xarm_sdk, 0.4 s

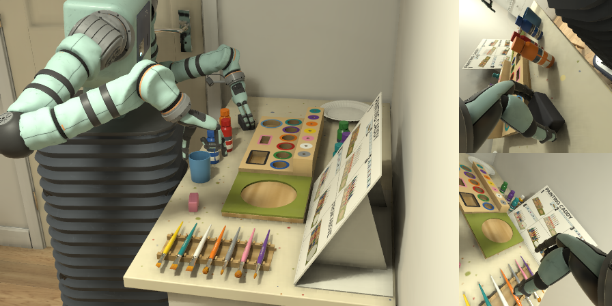R 288 -410 211, 0 6 -100, 99 16 1, 49, tips 13 -3 105, 13 80 106, 5 37 63. L 348 215 26, 26 8 -96, -27 96 0, 67, tips 12 1 104, 17 -78 106, 3 -79 105. Base. Camera 425 -1572 780, -7 90 -44, 100 6 -3
right.set_servo_cartesian([287.8, -410.0, 211.1, 179.4, -3.2, 99.1])
right.set_gripper_position(513)
right.move_thumb(13.0, -2.9, 104.5)
right.move_index(13.2, 79.6, 106.2)
right.move_middle(5.5, 37.0, 62.7)
left.set_servo_cartesian([348.1, 215.4, 25.9, 179.9, 15.9, -164.3])
left.set_gripper_position(705)
left.move_thumb(12.5, 1.0, 104.5)
left.move_index(17.4, -78.4, 105.6)
left.move_middle(3.2, -78.6, 105.4)
base.move(0.0, 0.0, 0.0)

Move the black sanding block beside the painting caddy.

right.set_servo_cartesian([248.0, -466.3, 176.8, 178.1, -17.4, 91.7])
right.set_gripper_position(238)
right.move_thumb(12.9, 16.3, 104.6)
right.move_index(13.3, 61.8, 105.4)
right.move_middle(5.5, 37.0, 62.6)
left.set_servo_cartesian([347.3, 215.4, 36.9, 179.8, 15.9, -164.0])
left.set_gripper_position(787)
left.move_thumb(12.5, 5.4, 104.4)
left.move_index(17.4, -83.5, 105.6)
left.move_middle(3.2, -84.0, 105.4)
base.move(0.1, 0.1, 0.0)
